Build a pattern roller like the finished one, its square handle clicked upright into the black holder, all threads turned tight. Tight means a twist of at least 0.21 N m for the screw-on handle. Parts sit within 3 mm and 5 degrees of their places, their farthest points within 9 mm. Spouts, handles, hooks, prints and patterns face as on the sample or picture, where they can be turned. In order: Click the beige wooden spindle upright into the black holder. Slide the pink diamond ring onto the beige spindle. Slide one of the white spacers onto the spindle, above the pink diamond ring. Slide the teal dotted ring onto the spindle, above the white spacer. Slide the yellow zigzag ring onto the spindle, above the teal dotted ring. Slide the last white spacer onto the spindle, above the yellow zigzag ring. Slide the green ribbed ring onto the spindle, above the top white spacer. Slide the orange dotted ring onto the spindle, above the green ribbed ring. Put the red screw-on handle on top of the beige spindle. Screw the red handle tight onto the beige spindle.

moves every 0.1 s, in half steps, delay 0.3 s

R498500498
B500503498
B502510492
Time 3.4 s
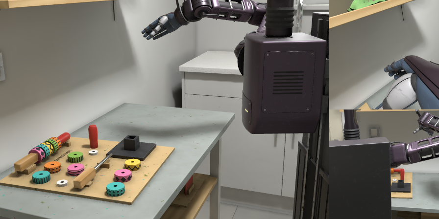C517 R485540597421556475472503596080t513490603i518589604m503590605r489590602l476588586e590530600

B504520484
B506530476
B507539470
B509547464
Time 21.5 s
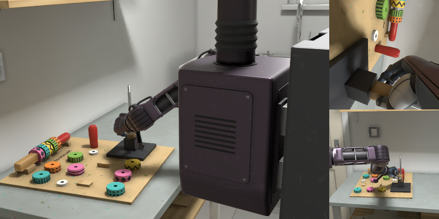C517 R468619567524556579405498531017t506524603i521553605m504554605r491536547l481535543e535556525

R502494502t510540478i495478490m498480490
R502492500t509539479i495479491
hold
hold
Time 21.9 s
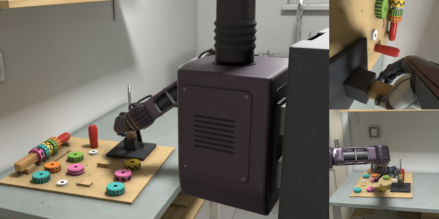C517 R468618567524557579405499531017t509524604i522553605m508554605r491536547l481535543e536555525

R502498498t505539480i492481492
Rt504537482i491482493m495482492
Rt503534484i494483493m495483492
R502492498t504535483i497481492m495482491
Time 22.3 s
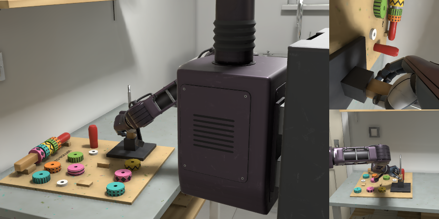C517 R468617568525557579405499531017t512523604i526553605m509553605r491536547l481535543e537555525

R502488500t505536483
Rt505537481i496479492m499480490
Rt506541476i497477489m502478488
Rt506543475i497476489m504478488
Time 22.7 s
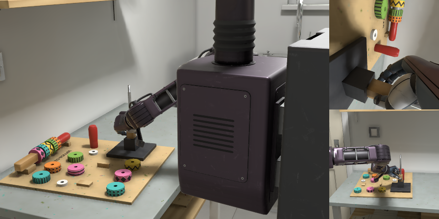C517 R469617567525557578405500530018t510524604i520554606m503554605r491536547l481535543e537554525

Rt505543474i497475488m504477487
R500490498i496476489
R500494498t500524491i498487496m500488495
R500498498t499500500i499500500m501500500
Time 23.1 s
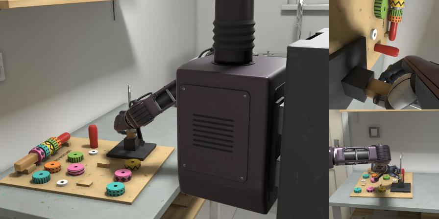C517 R469617568525557578405500530017t512524604i520554606m505554605r491536547l481535543e537554525

Rt499498500i498502500m500502500
R502500498t499497500i499504500m499504500
Rt500491499i500510499m499510499r500500501l500500501
Rt500486499i499514499m500514499r500500503l501498504
R497496490t501491500i499509500m501509500r500499504l500499503
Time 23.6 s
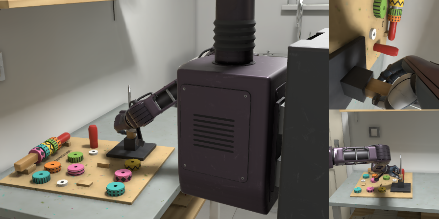C517 R469617568525557579405499530021t512521604i521555606m505556606r491536547l481535543e537554525

R492490475r500498506l501499505
R488480457
R483472440t500501500r500499503l501499503
R483472440
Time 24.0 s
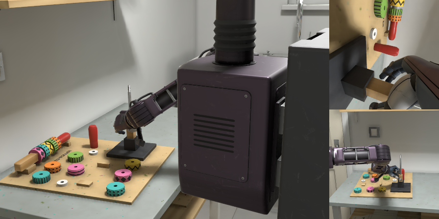C517 R469617567525557578405500530045t512510604i520568605m504568605r491536550l482533545e537554525

R486478455r500500501l500500501
R492486473e488490499
hold
hold
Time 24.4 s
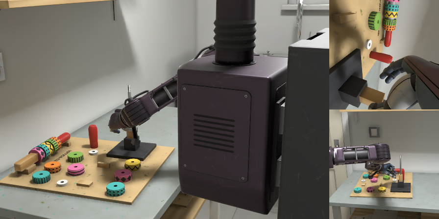C517 R466613559525557578405500530046t513510604i520568606m505568605r492534554l482533549e535553525

hold
hold
hold
Rt500498501i500503500m500496499
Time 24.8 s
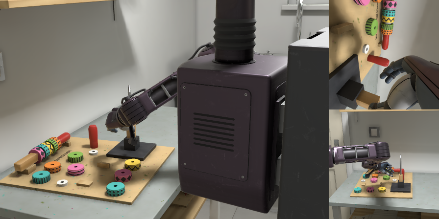C517 R465611555525557578405500530045t513510604i520568606m505568605r492534555l482533550e534552525

Rt500492501i498510500m499485491
Rt500485500i495516499m499474476
Rt500483498i494516498m500475465
Rt500487498i498511498m500485469
Ri498505499
Ri498501500m501499493
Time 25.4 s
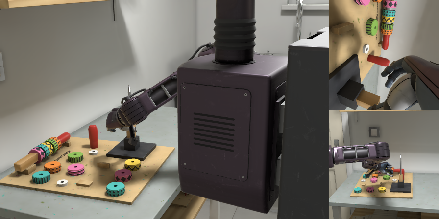C517 R465611555525557578405500530050t512502605i518578606m505551594r492534555l482533550e534552525

hold
Rt500509501i498495501m500500499
R501500492496504506500t500510501i499489501
R503502486489508511500t500508501i499493501
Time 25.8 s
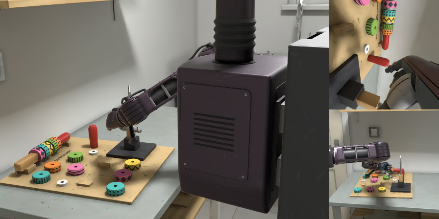C517 R465611555525557578405500530061t512489603i515589604m505537564r492534555l482533550e534552525

R508504481482512519500t500506500i500494500
R510504477478514524500t500504501
R512504475474516528500t500509501i500492501m500500498r500500499l500500499
R512506475473518530500t500503500i500498500m500500499r500499500l501500500
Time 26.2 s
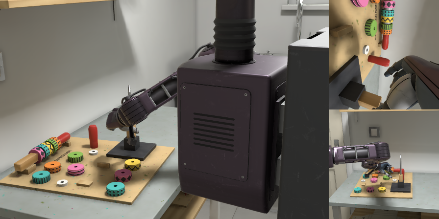C517 R465611554525559577405498532048t513498604i513580605m505537563r492534555l482533550e534552525

R512506475474518528500t500507500i500494501m500500499r500500499l500500499
R510506475474518528500t500499500i500499500m500500501r500500501l500500501
R510506475474516528500t500496500i500503500
R512508475474516528500
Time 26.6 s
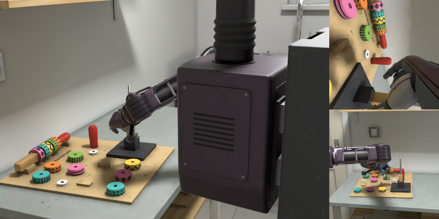C517 R467613549520576562411487544037t513506605i512574606m505537561r492534555l482533549e539553525

R512508475474516528500i500503499
R512508473474518528500
R512508473474518528500
R512508473474518528500e530498499
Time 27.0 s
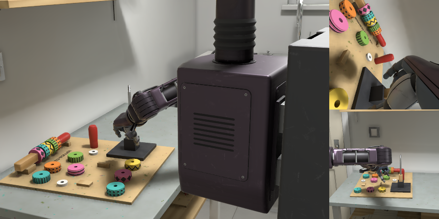C517 R469615543510589545420480557040t513504605i512575606m505537562r492534556l482533550e545555525

R512508475474516528500
R512508475474516528500
R514510475474516528500
R514510475474518528500
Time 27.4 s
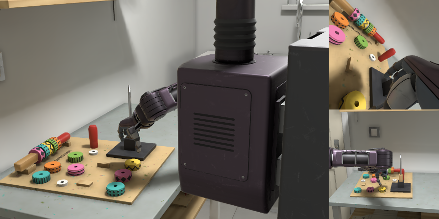C517 R471617538496596527433477570041t513502605i513576605m505537562r492534556l482533550e551556525

R512510475474518528500
R512510473474516528500
R512512473474516528500
R512512475476516528500
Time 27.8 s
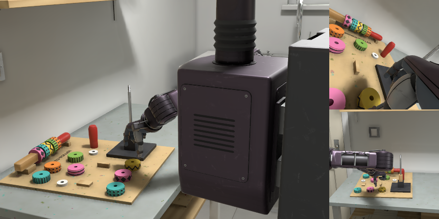C517 R473619533479597510446479582041t513502605i513576605m505537562r492534556l482533550e557557524

R512512475474518528500
R512512473474518528500
R512512473474516528500
R512510475476514526500
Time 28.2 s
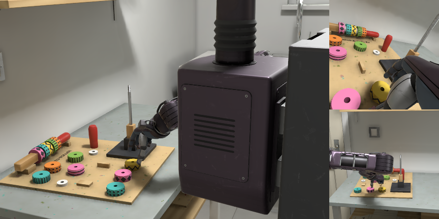C517 R475621527461592497460486590041t513502605i513576605m505537562r492534556l482533550e562558522

R510508481482512519500
R505504486489508513500
R501502492493504507500
hold
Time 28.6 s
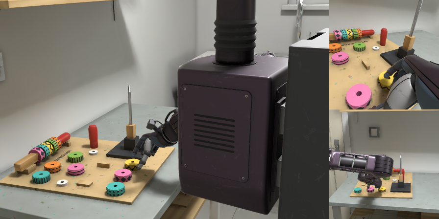C517 R477623522443581487472496596041t513502605i513576605m505537562r492534556l482533550e566559521

hold
hold
hold
hold
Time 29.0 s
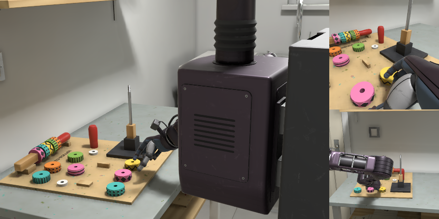C517 R477624520437576484476500597041t513502605i513576605m505537562r492534556l482533550e567560520

R498500500
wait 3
R490504497
R478508494
R465516489
R457522486
R461524489e451518508
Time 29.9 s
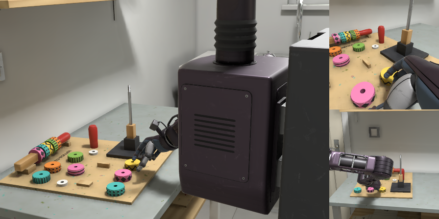C517 R477624520437576484476500597041t513502605i513576605m505537562r492534556l482533550e567560521

R473524492t500504499i500494500
R484520495t500510499
R492518495t500510500i500494500
R496510498t500504500i500494500
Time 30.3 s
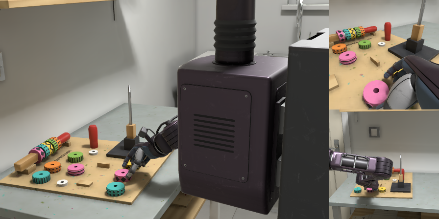C517 R469628518438576484476500597041t513502605i513576605m505537562r492534556l482533550e558564522

Rt500499500i500498500
Rt500504500i500494500m500500499r500500499l500500499
R498498498t500511499i501490499m500500497r500500497l501500498
R498488498t500514499i501487499
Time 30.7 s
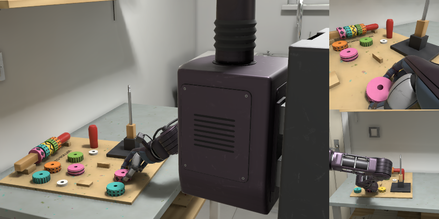C517 R467632518438577484476500597030t513510604i513570605m505537562r492534556l482533550e555566523

R498474500m500500497l501500498
R500452504t501515498i501486498m500500497r500500498l501500498
R501434512r500500498
R502420528m500500497r500500498l500500498
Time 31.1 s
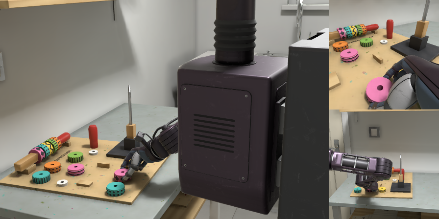C517 R467631518438576484476500597029t512511605i513568605m505537560r492534553l482533548e555566523

R502412544r500500498l500500498
R503408554500502500500
R501406558m500500498r500500498l500500498
R501406558
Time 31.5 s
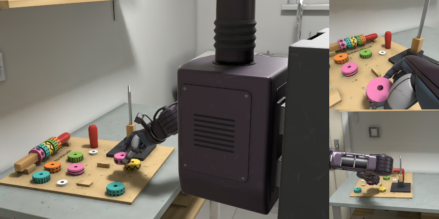C517 R467617522438577485476500597028t512511605i512568605m505537556r492534551l482533546e559561523

R501406560
R503404560m500501499r500501499l500501499
R503404560502502500500
R503408558
